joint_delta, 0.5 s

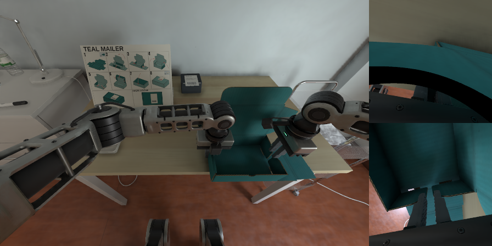R joints 56 75 -70 121 76 -83 -45, 348 -316 810, 2 -1 -100, 100 1 2, 15. L joints 66 -3 -88 83 66 -91 86, 363 -95 766, 1 0 -100, 1 -100 0, 10. Torso joints 345. Base. Head 0 48. Camera 116 2 1217, 67 0 -74, 0 -100 0

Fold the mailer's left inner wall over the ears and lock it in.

R491496491488498508493505 L495497478482502528492497 T497 B500500500
